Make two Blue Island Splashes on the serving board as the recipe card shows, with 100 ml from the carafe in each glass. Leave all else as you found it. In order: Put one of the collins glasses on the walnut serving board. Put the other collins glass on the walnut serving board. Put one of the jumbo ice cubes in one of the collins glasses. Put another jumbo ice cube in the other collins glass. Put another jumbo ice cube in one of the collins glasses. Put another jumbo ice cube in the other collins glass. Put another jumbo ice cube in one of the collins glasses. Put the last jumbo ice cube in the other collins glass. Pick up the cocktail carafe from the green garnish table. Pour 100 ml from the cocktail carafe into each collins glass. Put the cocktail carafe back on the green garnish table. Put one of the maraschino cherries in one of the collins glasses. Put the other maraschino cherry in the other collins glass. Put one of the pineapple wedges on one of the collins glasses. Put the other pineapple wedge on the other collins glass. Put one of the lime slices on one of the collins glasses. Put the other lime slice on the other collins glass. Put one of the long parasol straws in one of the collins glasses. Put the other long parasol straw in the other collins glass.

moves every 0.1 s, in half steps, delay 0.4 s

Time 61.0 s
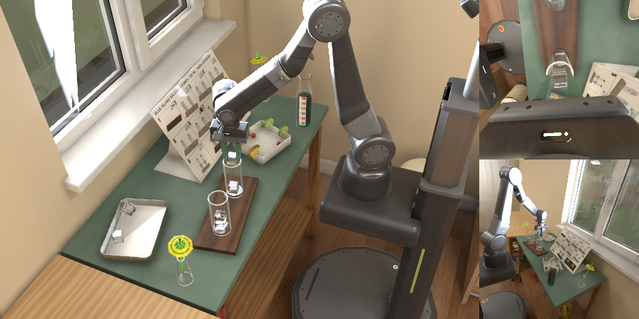C542 R480766543500600500403500524030e544642529

R502498502
hold
hold
hold
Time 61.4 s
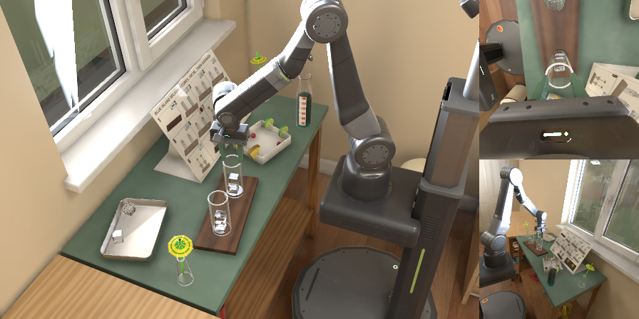C542 R480767543500600500403500524043e543643529

R500486500
R496474499
R483472496500502500500
R465478493
R437488487500504500500
R416494482500506500500
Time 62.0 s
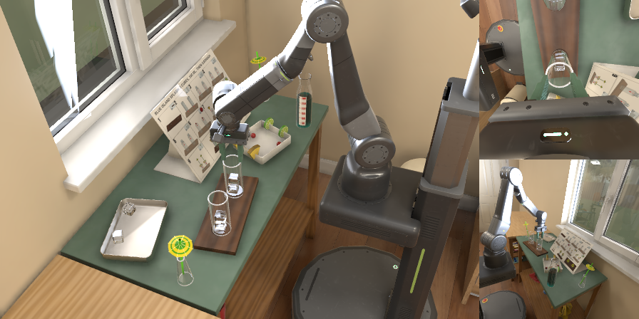C542 R480767543500600500403500524043e544643529

R406504482500508500500
R404514482500508500500
R404524482500508502500
R404528482500508502500
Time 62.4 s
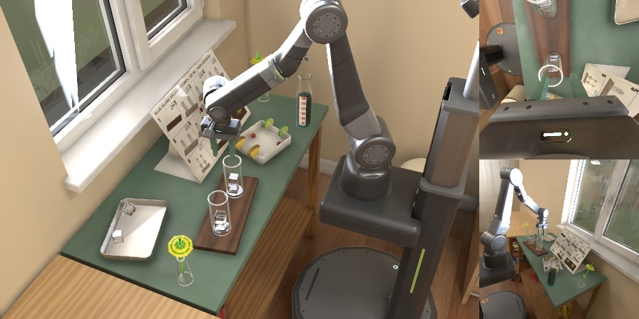C542 R471762541500600500403500525043e541644529

R407530484500506502500
R409530483500506502500
R408532482500508502500
R408532482498508502500
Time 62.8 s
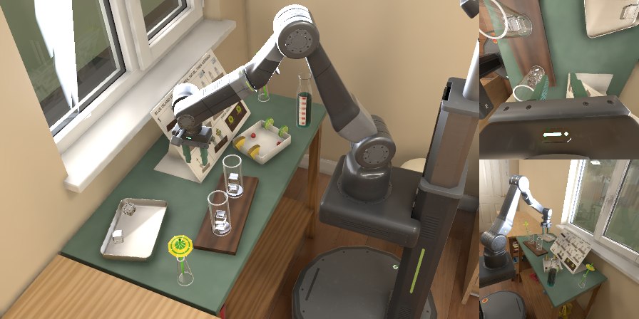C542 R450765537501600500405500531043e524652526

R409534483498508500500
R409534483500508500500
R409534483500508502500
R410534483500506502500
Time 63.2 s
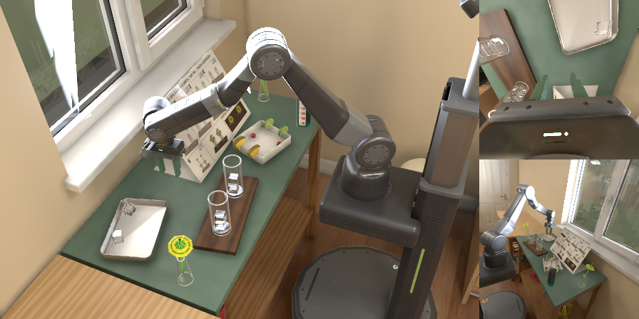C542 R429772533500600501407500536043e508665524

R423532487500506502500
R440532489500506502500
R465526493
R486522498
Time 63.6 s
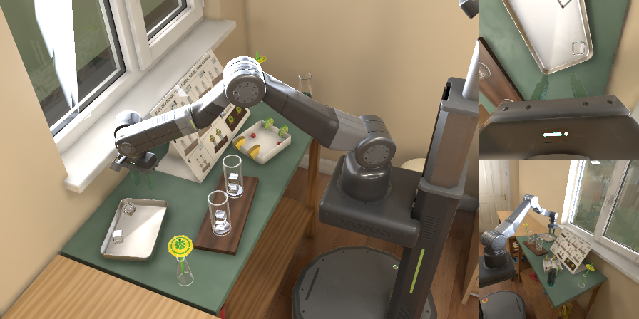C542 R408779529501600500409501542043e492684522

R496512501
hold
R502500500
hold
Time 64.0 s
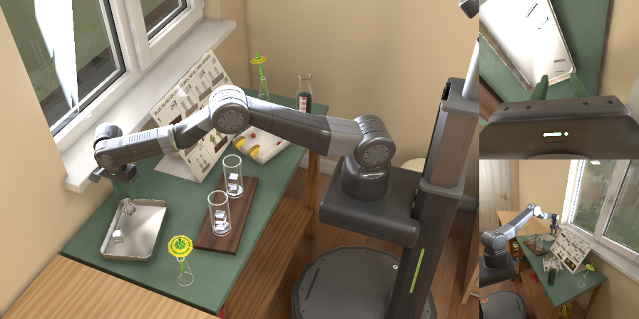C542 R394787527501600501411500545043e483702520

hold
R502498502
R502500502
R504508501498502500500
R504518501498504500500
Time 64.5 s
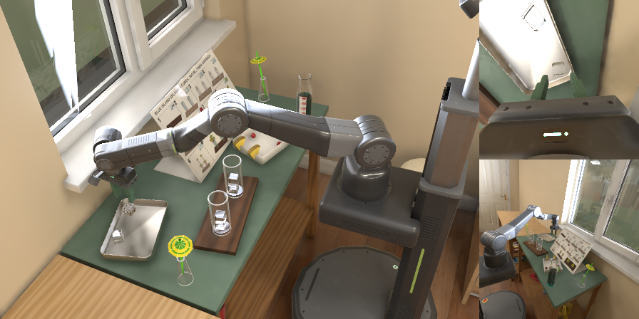C542 R393789527500600500411500545043e482704520

R504530501500504500500
R504536499
R504532499500502502500
R502522502
R502510502
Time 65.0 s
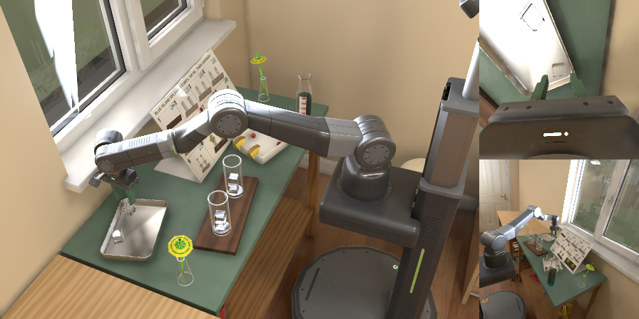C542 R393792527500600500412500547043e482705520

R502502500500500500497
R502498500
hold
hold
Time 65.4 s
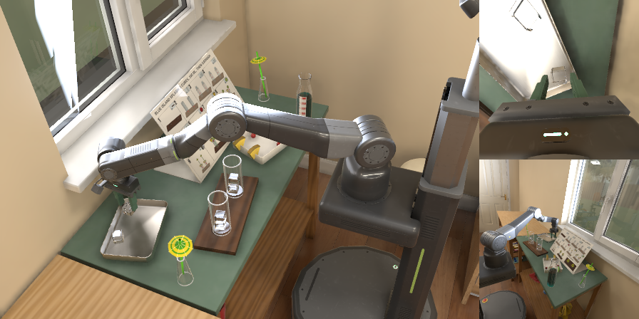C542 R394799527500600500412500548043e481707520

R504498501
R504498501500500500497
hold
R502498500500500500497
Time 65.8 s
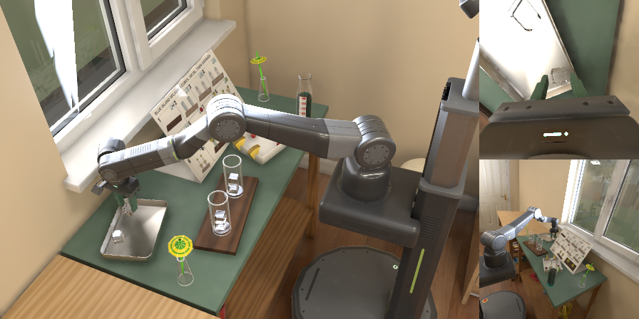C542 R393799526500600500412500548040e481708520

hold
R502498502500500500497
R502498502
R502498502500500500497
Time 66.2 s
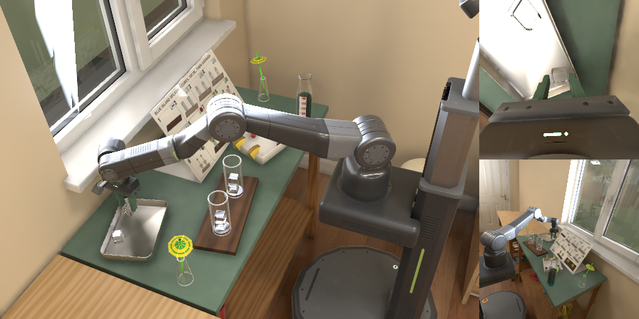C542 R394799527500600500412500548037e481708520

hold
R502498500500500500497
hold
R502498500500500502497
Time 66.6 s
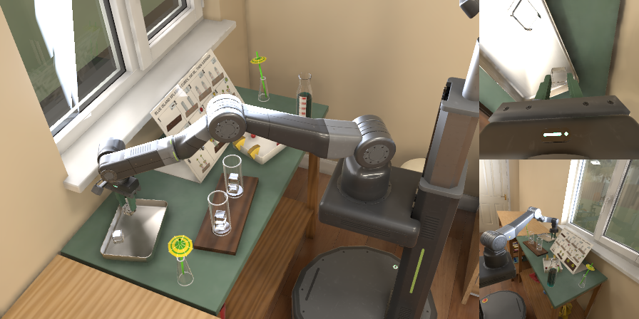C542 R394799527500600500412500548031e480708520

R502498502
hold
R502494502
R502482502
R504466499
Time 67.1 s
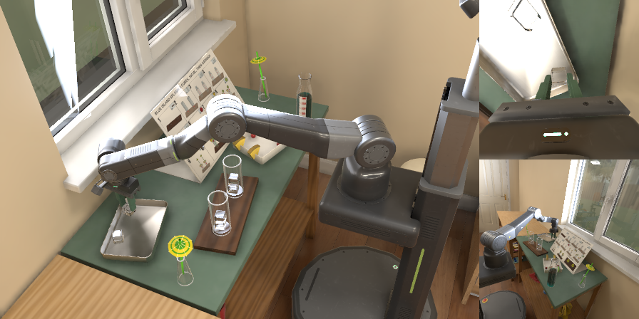C542 R394799526500600500412499548030e481708520

R514456498
R525452494498498500500
R547446487498494500500
R568446480500492500500
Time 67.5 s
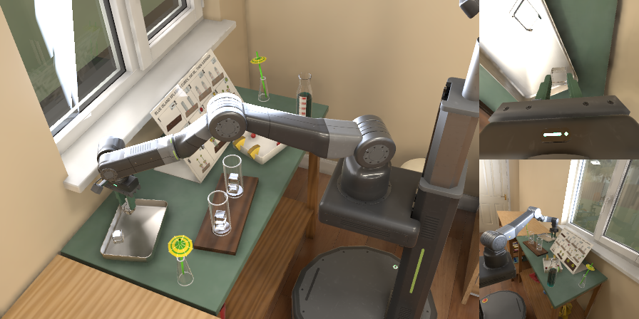C542 R393797527500600500412499548030e481707520

R583444475500492500500
R589444474500492498500
R589446474500492498500
R589448474500490500500
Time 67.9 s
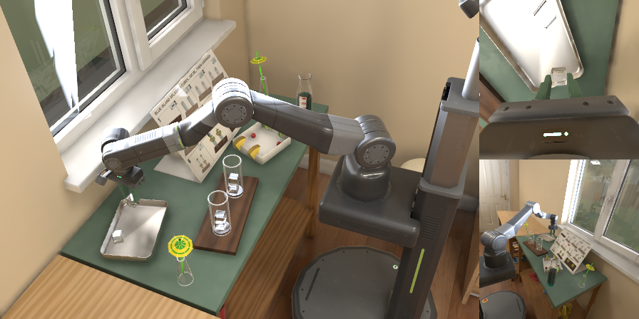C542 R401786524499600500411500546030e486696519

R591448474500490500500
R593448474500492498500
R593448474500492498500
R593450474500490500500
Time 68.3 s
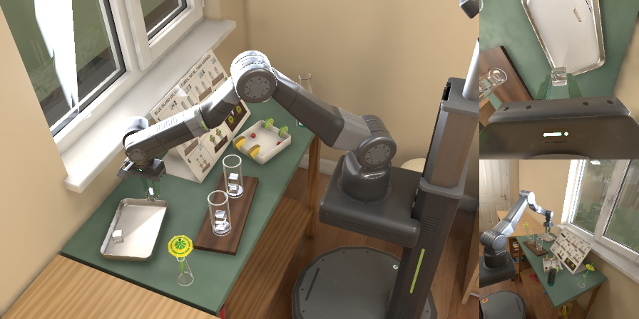C542 R420775518500600500408500540030e500675517

R593454474500490500500
R595460473500492498500
R595472473500492498500
R591484476500492498500
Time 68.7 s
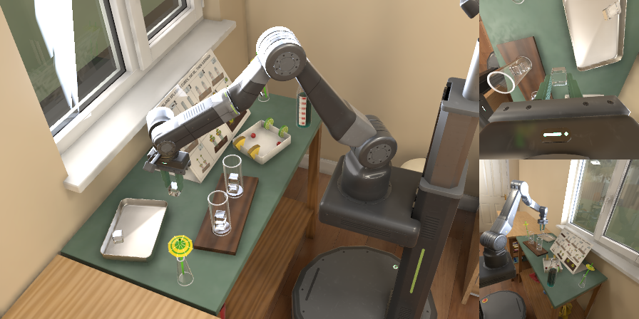C542 R440764512499600500406499533030e517659515

R574498481500494498500
R554510486500494500500
R529516492
R512518498
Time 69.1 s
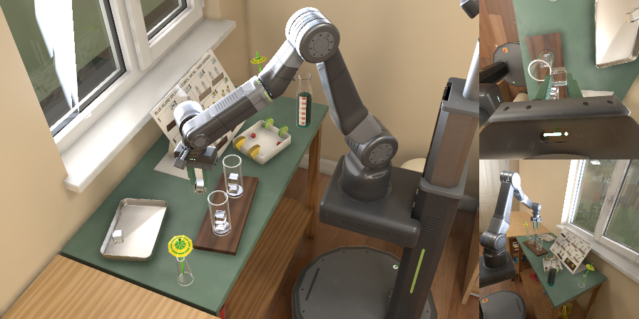C542 R460757506499600500404499527030e535648515

R504524501
R502530502
R500530500
R502528502500500500513
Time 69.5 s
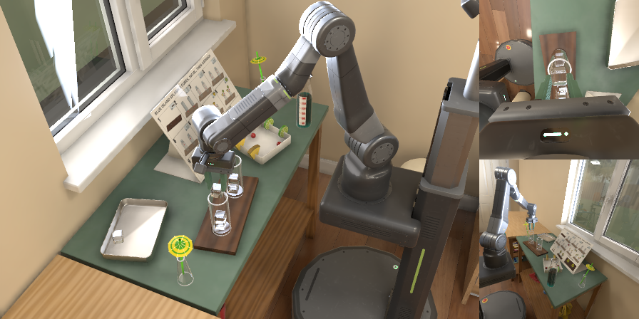C542 R470759503499600500403499523030e543644515

R502518502
R502506502
hold
hold
